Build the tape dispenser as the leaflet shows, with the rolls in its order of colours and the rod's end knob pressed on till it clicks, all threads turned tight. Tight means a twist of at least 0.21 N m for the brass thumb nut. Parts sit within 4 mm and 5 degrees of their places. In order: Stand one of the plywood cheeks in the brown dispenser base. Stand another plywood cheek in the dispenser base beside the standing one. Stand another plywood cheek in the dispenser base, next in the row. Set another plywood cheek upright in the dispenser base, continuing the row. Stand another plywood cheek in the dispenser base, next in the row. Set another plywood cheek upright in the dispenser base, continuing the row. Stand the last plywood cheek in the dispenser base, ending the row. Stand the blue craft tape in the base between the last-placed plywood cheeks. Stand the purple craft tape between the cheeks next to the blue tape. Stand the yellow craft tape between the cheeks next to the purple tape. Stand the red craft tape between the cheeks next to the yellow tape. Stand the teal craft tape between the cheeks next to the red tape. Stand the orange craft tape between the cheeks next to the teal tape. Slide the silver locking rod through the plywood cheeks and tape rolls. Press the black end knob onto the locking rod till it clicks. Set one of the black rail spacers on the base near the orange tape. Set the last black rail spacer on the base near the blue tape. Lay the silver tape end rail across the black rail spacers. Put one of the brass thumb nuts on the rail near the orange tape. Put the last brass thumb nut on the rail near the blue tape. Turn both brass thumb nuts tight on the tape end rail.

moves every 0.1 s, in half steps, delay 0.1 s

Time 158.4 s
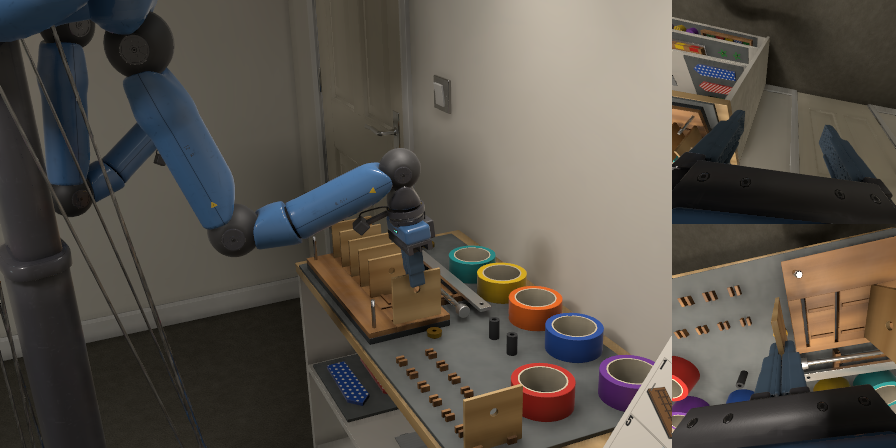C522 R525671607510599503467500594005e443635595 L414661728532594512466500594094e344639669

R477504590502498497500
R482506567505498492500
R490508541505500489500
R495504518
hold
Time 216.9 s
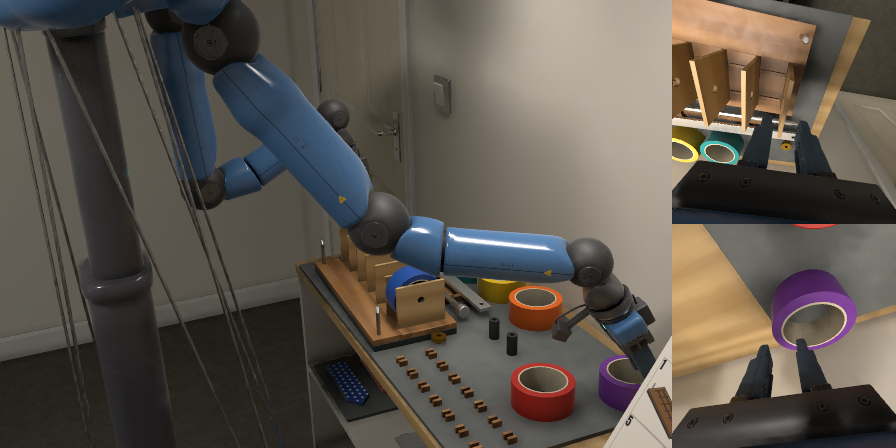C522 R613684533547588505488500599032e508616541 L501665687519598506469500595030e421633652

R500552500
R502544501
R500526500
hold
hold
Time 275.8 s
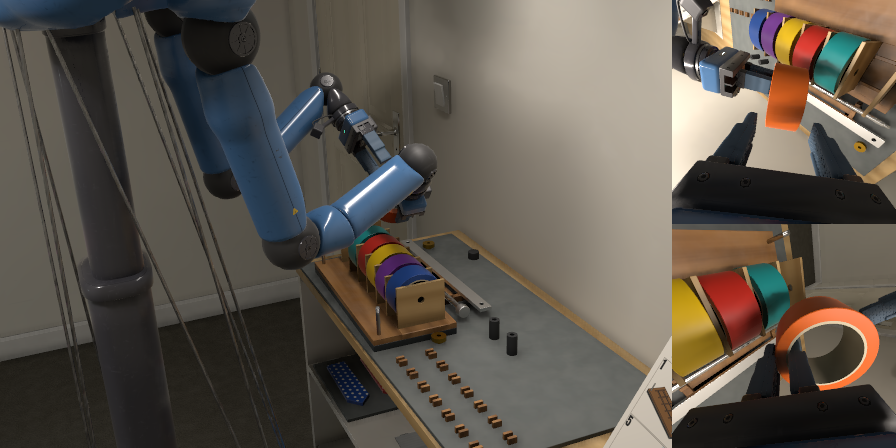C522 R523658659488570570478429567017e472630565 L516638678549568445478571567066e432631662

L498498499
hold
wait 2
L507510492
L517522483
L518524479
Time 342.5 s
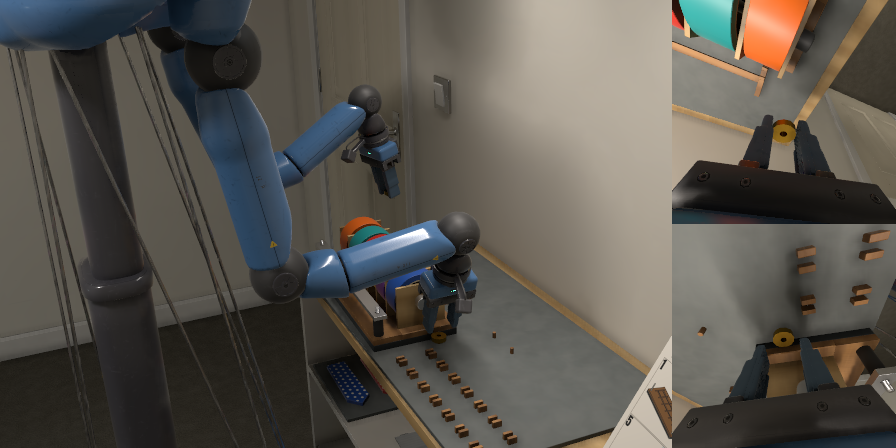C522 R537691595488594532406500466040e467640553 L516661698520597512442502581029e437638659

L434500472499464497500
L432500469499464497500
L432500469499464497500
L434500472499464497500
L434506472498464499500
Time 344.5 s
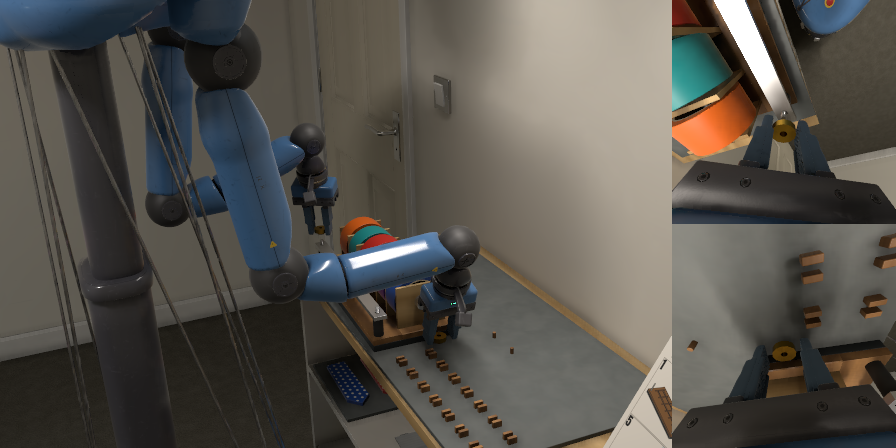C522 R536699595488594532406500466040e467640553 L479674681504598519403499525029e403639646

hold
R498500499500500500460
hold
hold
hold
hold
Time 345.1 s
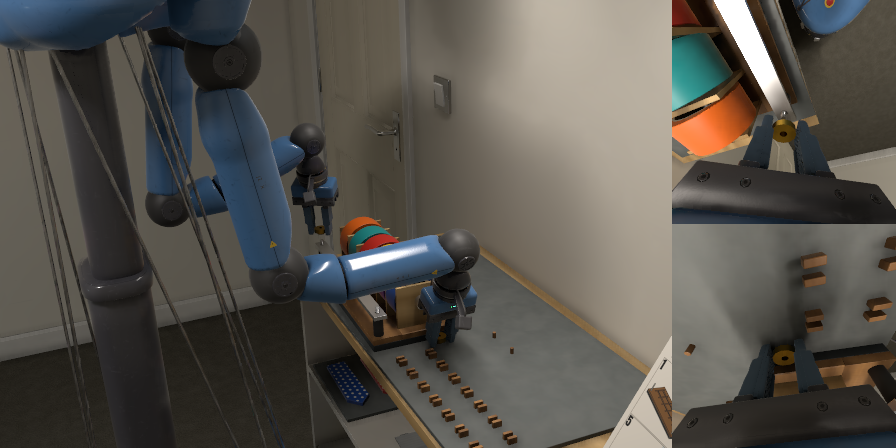C522 R536699595488594532406500466027e467640553 L479674681504598519403499525029e403639646

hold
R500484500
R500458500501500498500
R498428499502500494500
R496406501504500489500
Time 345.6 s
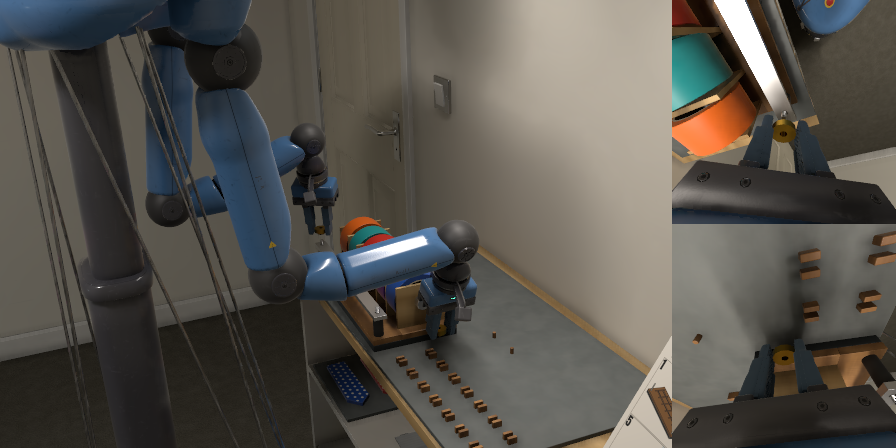C522 R536691595490594533406502466028e465640552 L479674681504598519403499525029e403639646

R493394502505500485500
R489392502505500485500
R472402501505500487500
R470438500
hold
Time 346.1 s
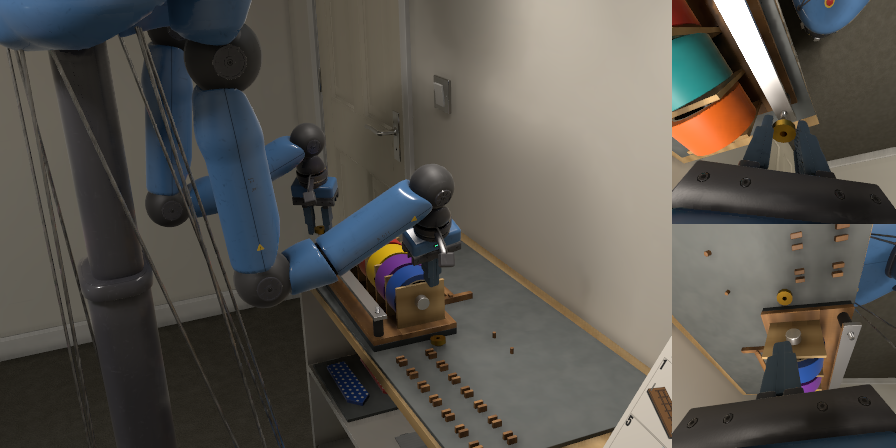C522 R531666595502593537407515467000e460640551 L479674681504598519403499525029e403639646

R497498501
hold
R503502499500502500540
R505506498495508502540
R510516495489514507540
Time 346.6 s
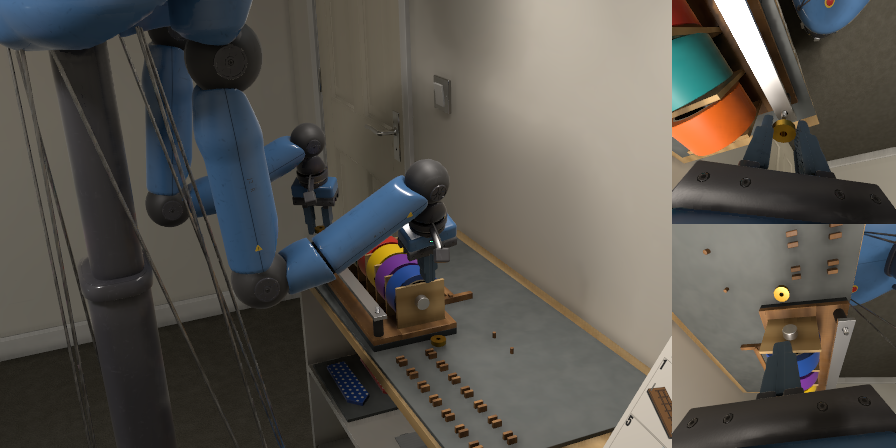C522 R531666595502593536406514468000e459640551 L479674681504598519403499525029e403639646

R515538493484518509540
R518562492481522510500
R515582493484520509500
R510592495487514508500
R504580495492508505500
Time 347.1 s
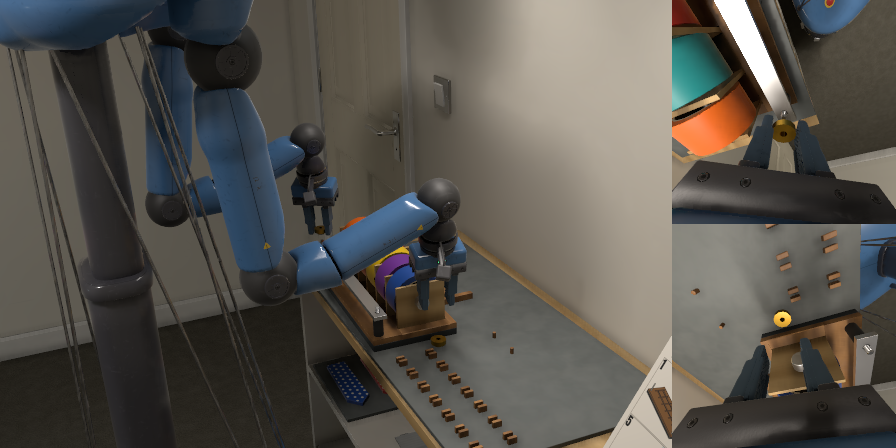C522 R536684593498598521401501484040e463640552 L479674681504598519403499525029e403639646

R501556498
R499528497
R498508499
R500500500
hold
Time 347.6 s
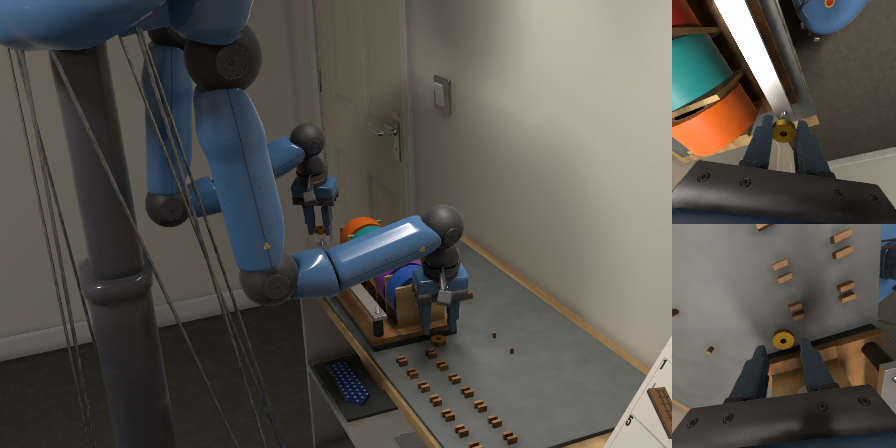C522 R536692592497598520401500485040e463640552 L479674681504598519403499525029e403639646

R502502501
R500514500
R500528500
R500534500497502501500
R500532500
R500518500500500500500
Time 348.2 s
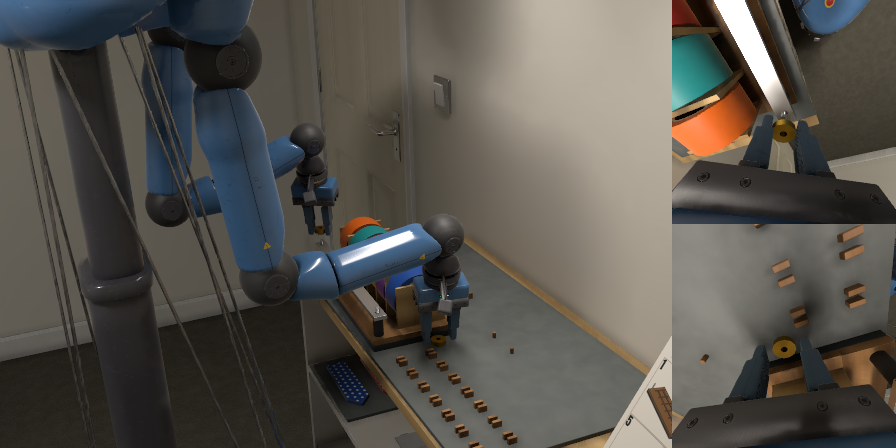C522 R536698593497598519401500486040e463640552 L479674681504598519403499525029e403639646

hold
hold
R498500499500500500460
hold
hold
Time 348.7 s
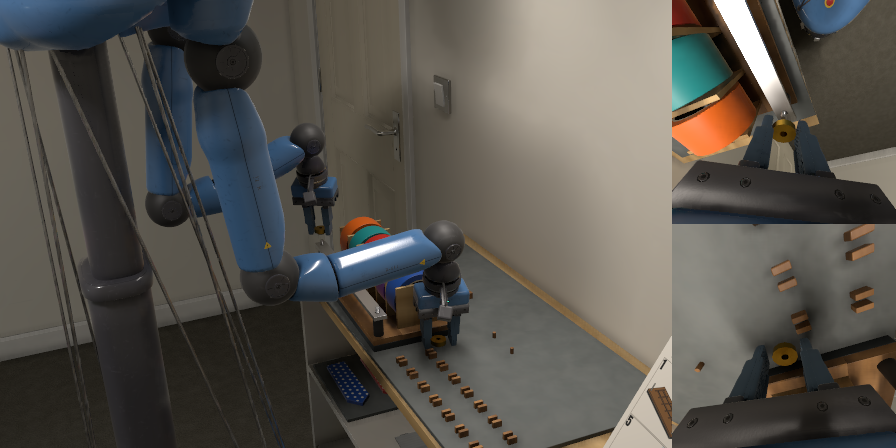C522 R536700592497598519401500486040e463640552 L479674681504598519403499525029e403639646

hold
hold
hold
R500494500
R500476500
R498454499
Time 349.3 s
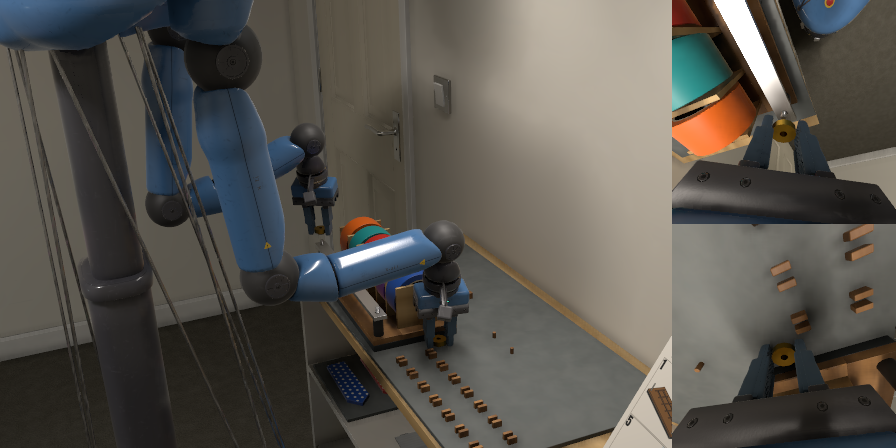C522 R536699592497598519401500486028e463640552 L479674681504598519403499525029e403639646

R493428502501500498500
R486412503
R473410503
R461416503500500500500
R437440503
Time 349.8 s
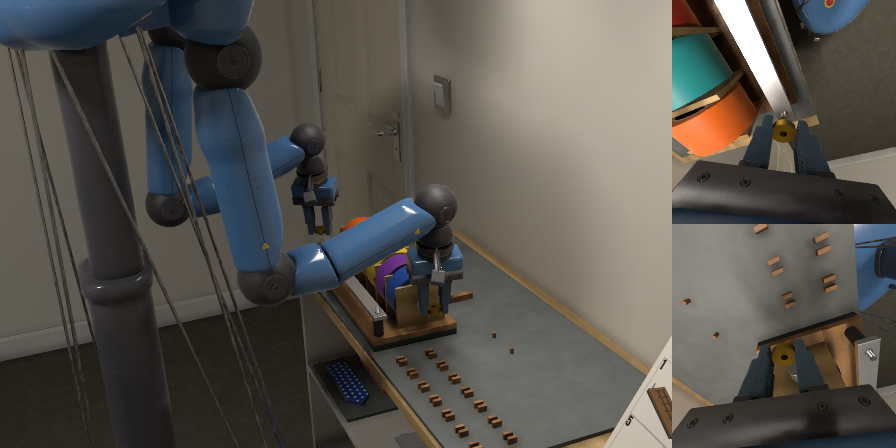C522 R531678593498598520401501486028e460640551 L479674681504598519403499525029e403639646

R418464504
R409484505501500503500
R413500507
R438514505499500502500
R467522503
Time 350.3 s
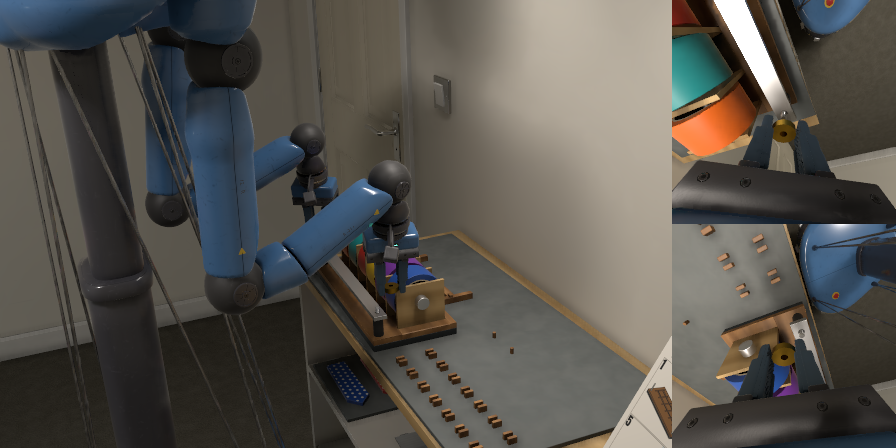C522 R510672594498598519401501486028e446640544 L479674681504598519403499525029e403639646

R487516502
hold
hold
hold
hold
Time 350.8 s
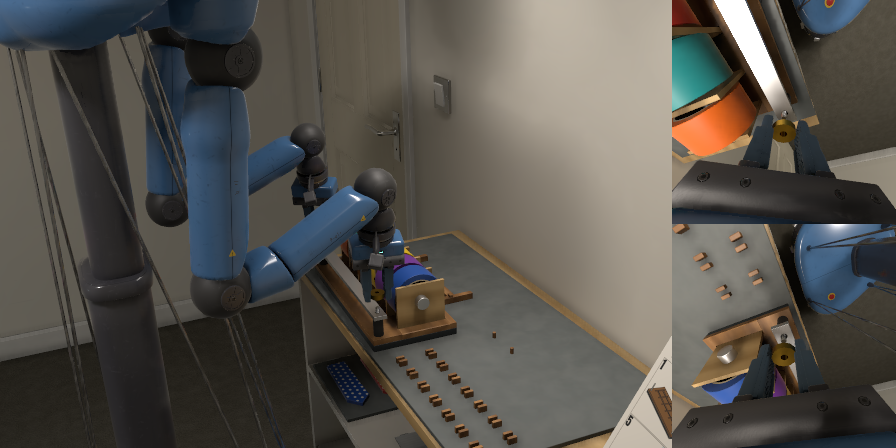C522 R507674595497598519401500486028e444640542 L479674681504598519403499525029e403639646

R498504499 L500504500
R500508500 L501508498
R501510498497500501500 L501510498
R501510498 L501510498
R500510500 L500512500
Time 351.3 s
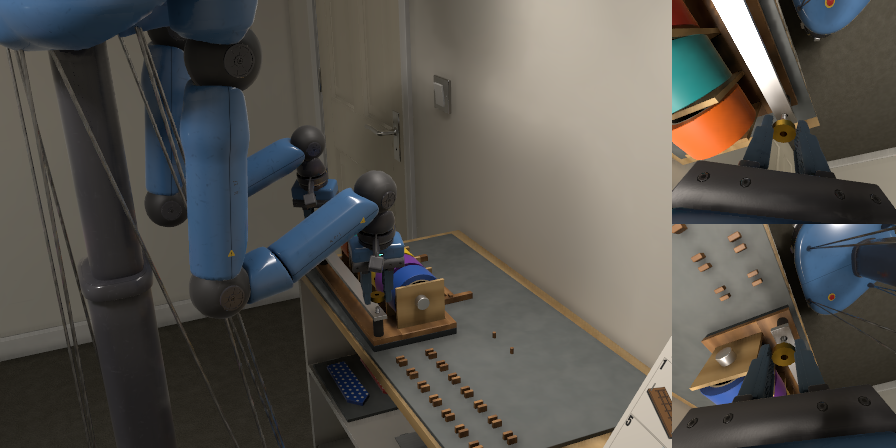C522 R507676595497598518401500486028e444640542 L479676681504598519403499525029e403639646

R498510499 L500510500
R498510499 L500510500
R500512500 L498510499
R500510500 L498510499
R500506500 L500506500
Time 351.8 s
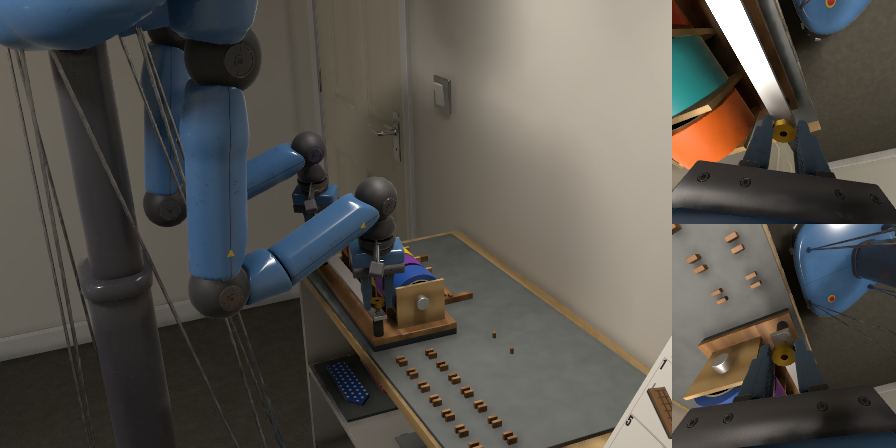C522 R507679595497598518401500486028e444639542 L479679681504598519403500525029e402639645

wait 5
L498498499
hold
hold
R498500499
R498504499500500500510 L498502499500500500510
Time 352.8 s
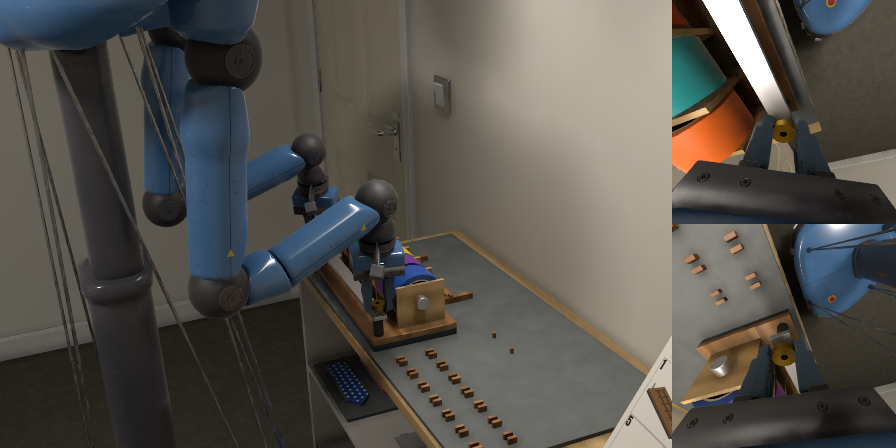C522 R507680595497598518401499486028e443639542 L479680681505598519403500525029e402639645

R500502500500500500508 L498502499500500500507
R500502500
hold
hold
hold
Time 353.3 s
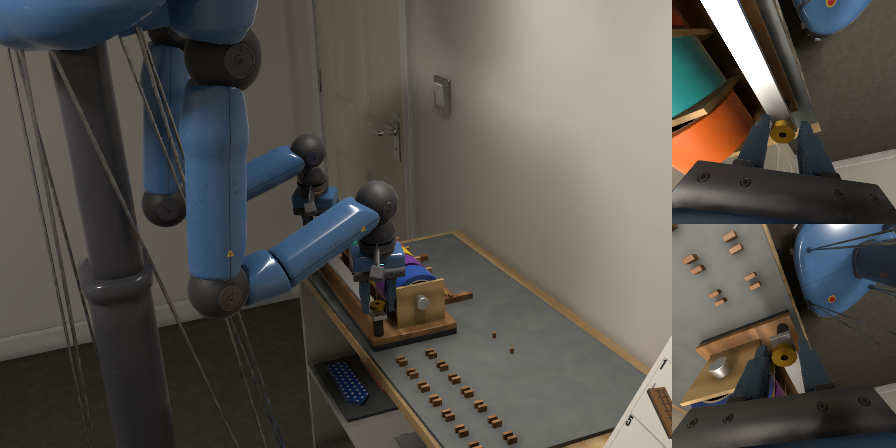C522 R507680595497598518401499486036e443639542 L479680681505598519403500525036e402639645

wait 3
L500500500500500500503
hold
L500496500
L500478500
L500462500497500501500
L502472501486500503500
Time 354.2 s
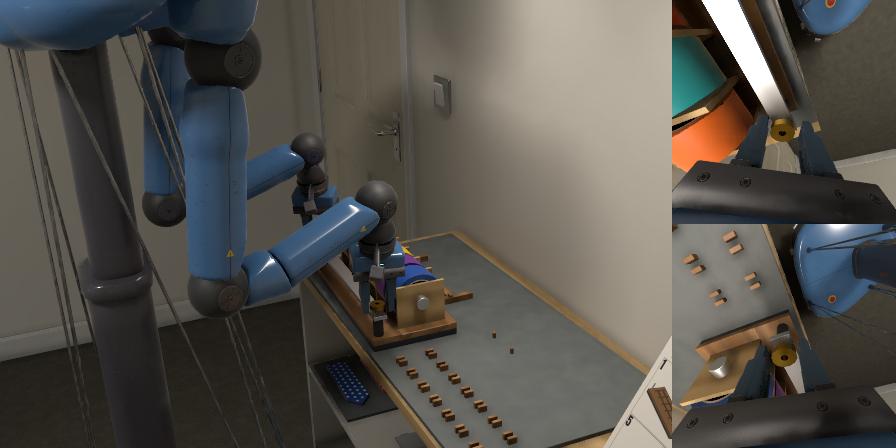C522 R507680595497598518401499486036e443639542 L479677681504598519403500525039e403639645

L501492503477500504500
L499502502476500506500
L500504500478500507500
hold
L500500500496500501500
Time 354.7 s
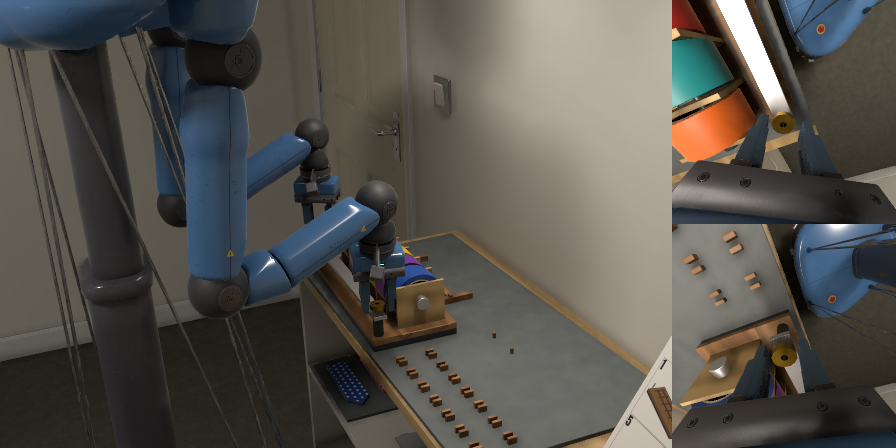C522 R507680595497598518401499486036e443639542 L479675681500600501403500525039e411640647

hold
hold
L500512500
L500524500
L500528500
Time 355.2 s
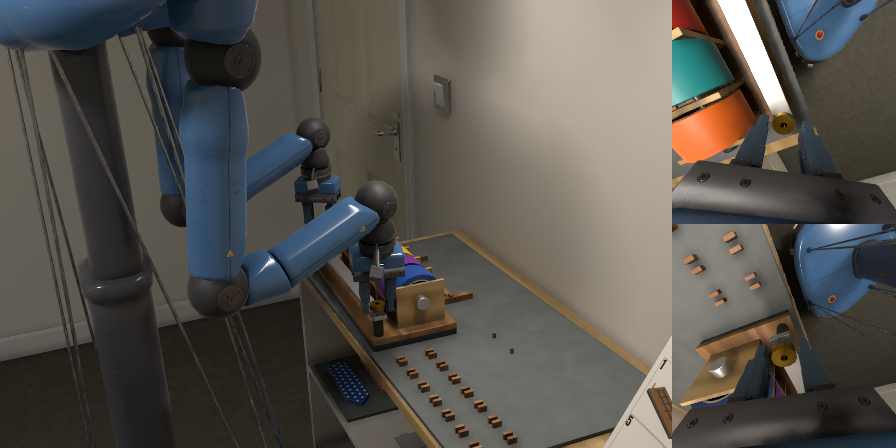C522 R507680595497598518401499486036e443639542 L479676681500600500403500525039e411640647

L498524499
L498514499
hold
hold
hold
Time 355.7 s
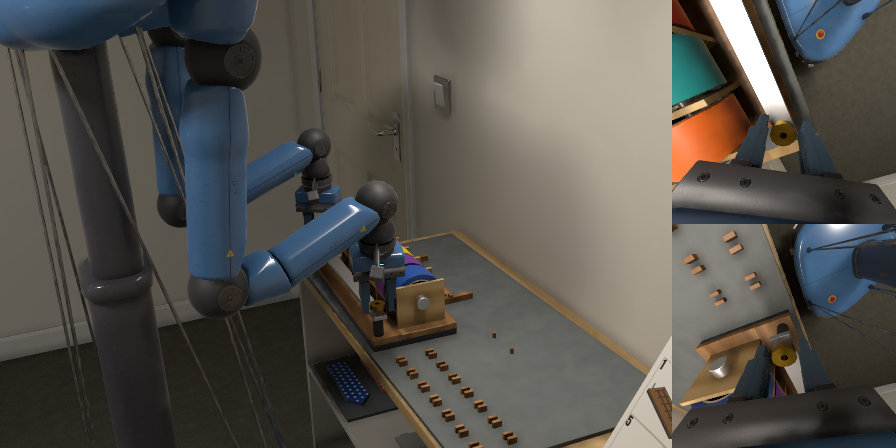C522 R507680595497598518401499486036e443639542 L479681681500600500403500525039e409640646

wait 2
R500488500
R498468499
R500466500494500498500
R500482500482500496500
R499496502475500497500
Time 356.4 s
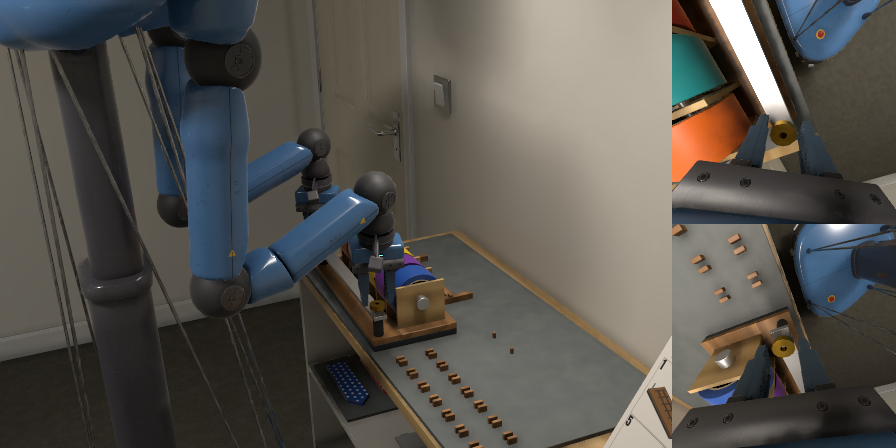C522 R507675594498599515401500486036e446640543 L479681681500600500403500525039e409640646

R499504502477500498500
R502504501484500498500
hold
hold
hold
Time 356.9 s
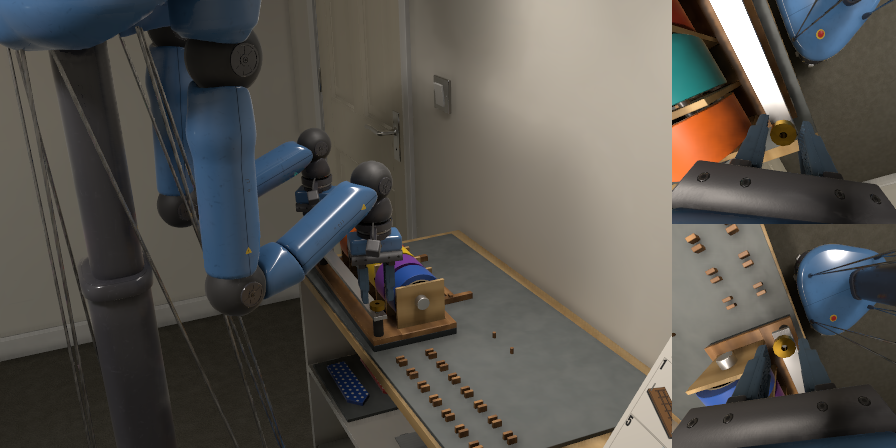C522 R507676595500600500401500486036e450640545 L479682681500600500403500525039e409640646

hold
R500512500
R500524500
R500528500
R500524500
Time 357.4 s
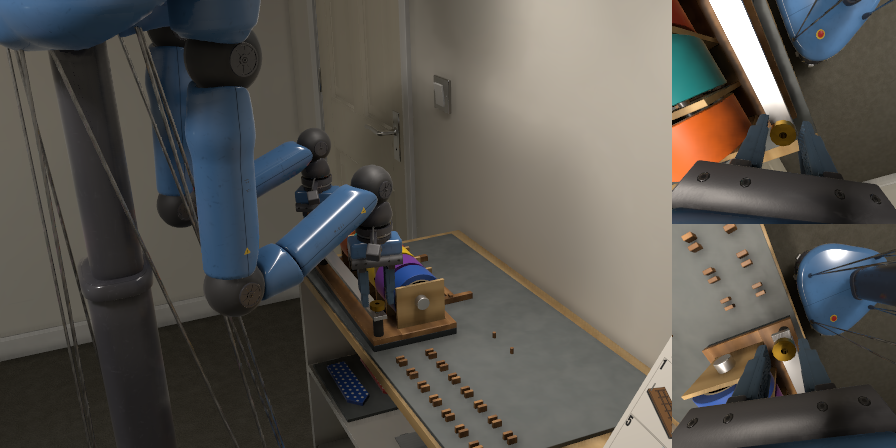C522 R507678595500600500401500486036e449640544 L479681681500600500403500525039e409640646

R498514499
hold
R500500500
hold
R500500500500492500500 L500500500500492500500
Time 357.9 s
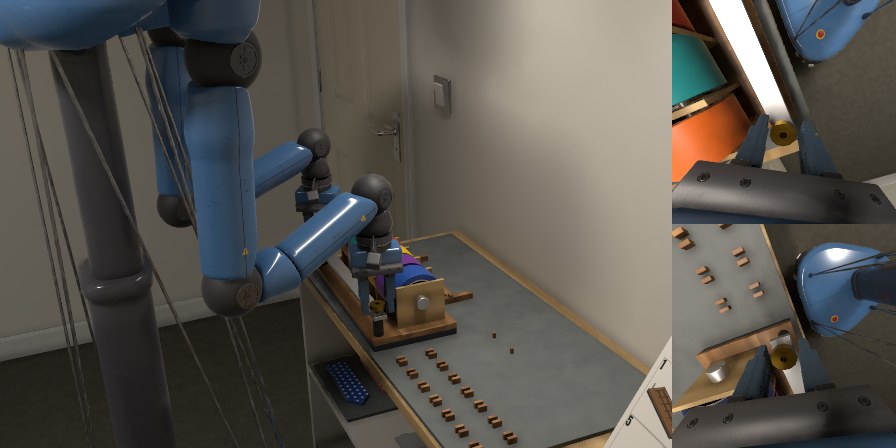C522 R507682595500600500401500486036e449640544 L479681681500600500403500525039e409640646

R500500500500456500500 L500500500500456500500
R500500500500418500500 L500500500500418500500
R500500500500400500500 L500500500500400500500
R500500500500396500500 L500500500500398500500
R500498500500396500500 L500500500500398500500
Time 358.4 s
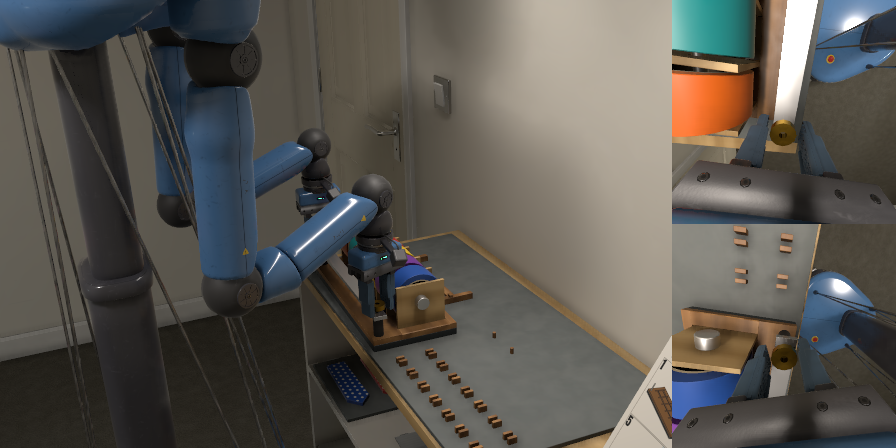C522 R507682595500600500434500425036e449640544 L479682681500600500410500456039e409640646

R500498500501404498500 L500498500500396500500
R500500500501440498500 L500498500500396500500
R498500499500478500500 L500500500500396500500
L500500500500396500500
L500500500500404500500
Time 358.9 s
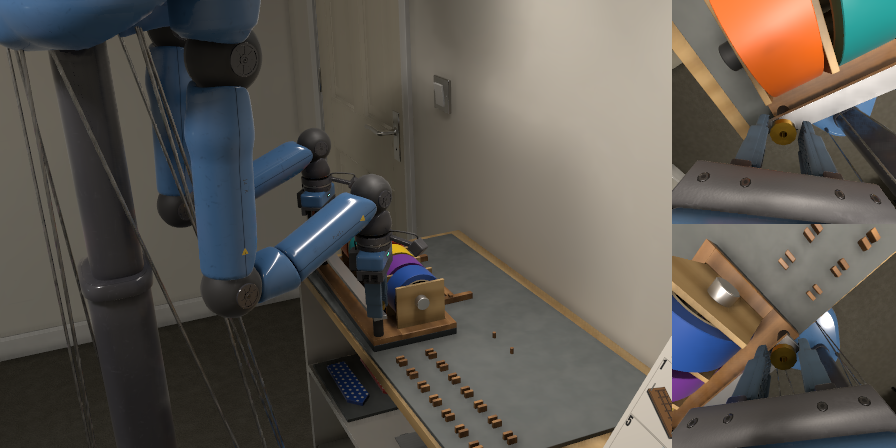C522 R507682595500600500475500403036e448640543 L479682681500600500487500401039e409640646

L500500500500440500500
L500500500500478500500
hold
R500500500500500500464 L500498500500500500461
hold
L500500500
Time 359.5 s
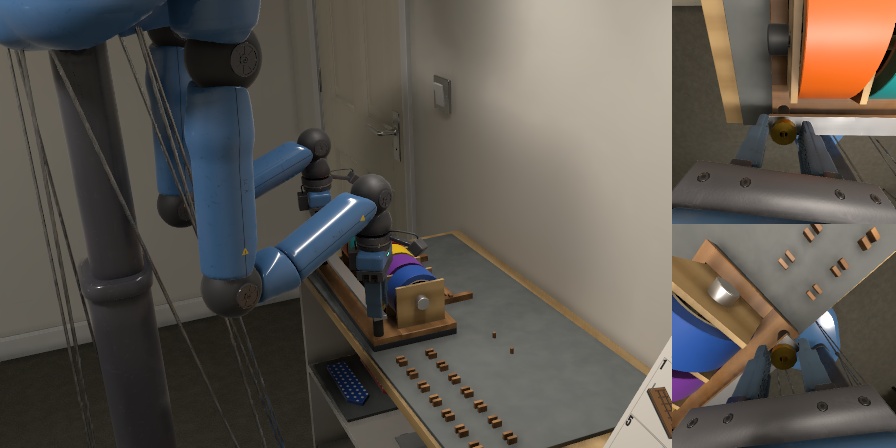C522 R507682595500600500475500403036e448640543 L479681681500600500514500401039e409640646

hold
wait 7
R499500497
hold
hold
R499500497500540500500 L498500499500546500500
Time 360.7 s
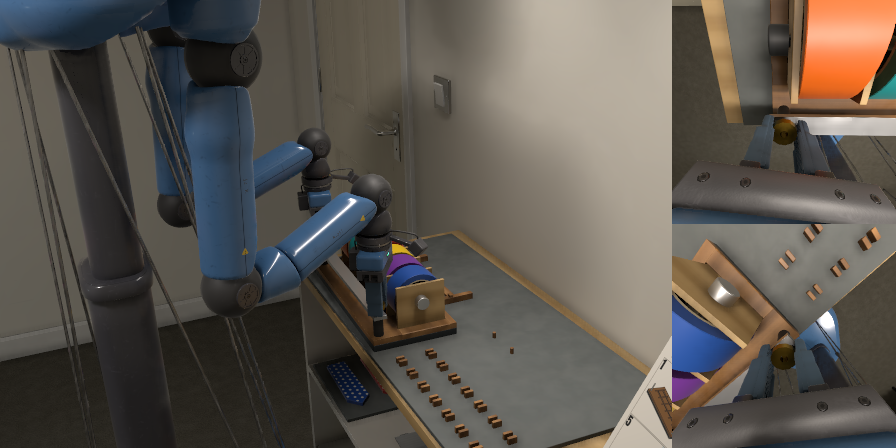C522 R507682595500600500475500403028e448640543 L479681681500600500514500401028e409640646

R501500498500582500500 L498500499500592500500
R501500498500596500500 L500500500500608500500
R501500498500598500500 L500500500500608500500
R501500498500598500500 L500500500500608500500
R501500498500598500500 L498500499500610500500
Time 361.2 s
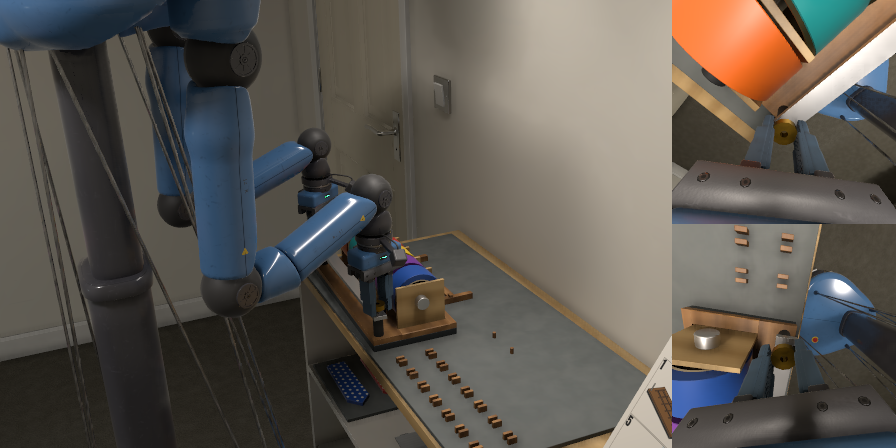C522 R507682595500600500411500454028e448640543 L479682681500600500427500431027e410640646

R501500498500598500500 L498500499500610500500
R501500498500598500500 L499500497500608500500
R501500498500598500500 L499500497500608500500
R501500498500598500500 L499500497500610500500
R501500498500598500500 L498500499500610500500
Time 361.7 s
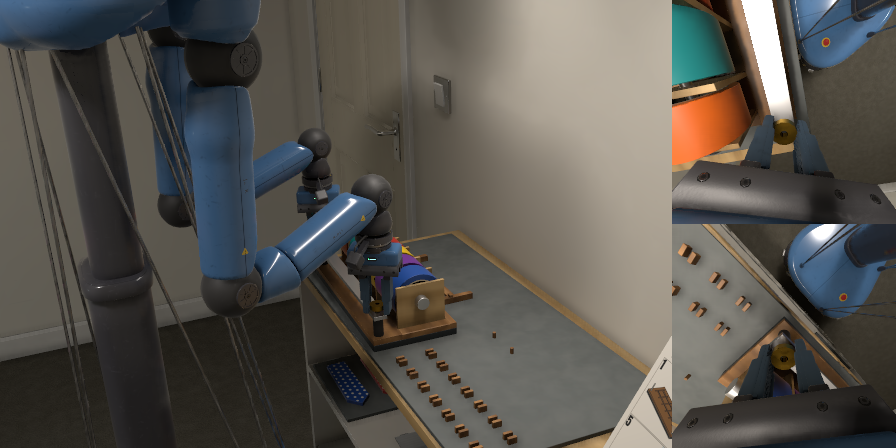C522 R507682595500600500406500534028e448640543 L479682681500600500401500517027e410640646

R501500498500598500500 L498500499500608500500
R501500498500598500500 L498500499500608500500
R501500498500598500500 L498500499500610500500
R501500498500598500500 L498500499500610500500
R501500498500598500500 L498500499500608500500
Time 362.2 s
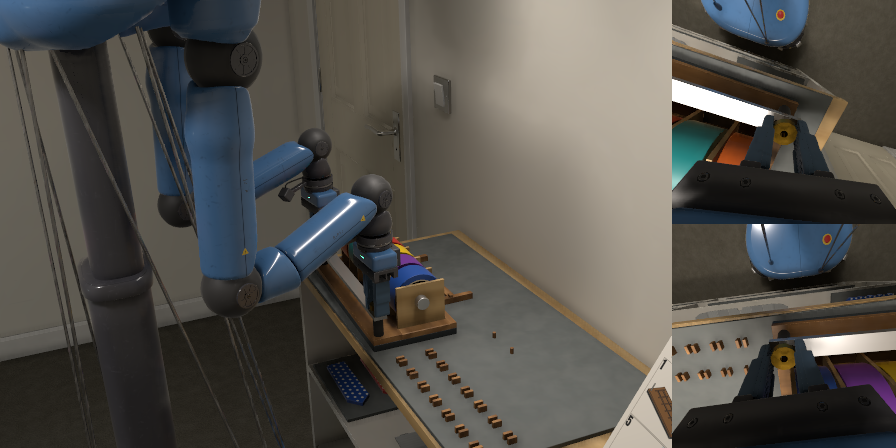C522 R507682595500600500470500595028e448640543 L479682681500600500464500593027e410640646

R501500498500598500500 L498500499500608500500
R501500498500598500500 L498500499500610500500
R501500498500598500500 L498500499500610500500
R501500498500598500500 L497500501500608500500
R501500498500596500500 L497500501500608500500
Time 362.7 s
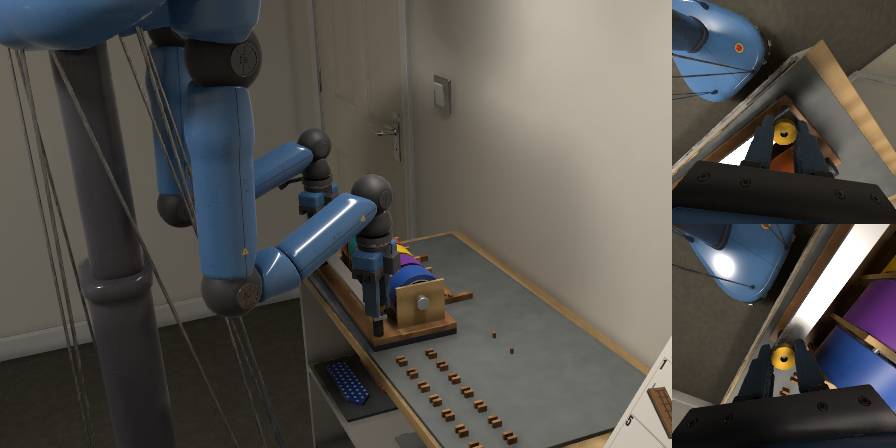C522 R507682595500600500565500576028e448640543 L479682681500600500569500572027e409640646

R501500498500596500500 L497500501500608500500
R501500498500598500500 L497500501500608500500
R501500498500598500500 L497500501500608500500
R501500498500598500500 L497500501500610500500
R501500498498598499500 L497500501500610500500
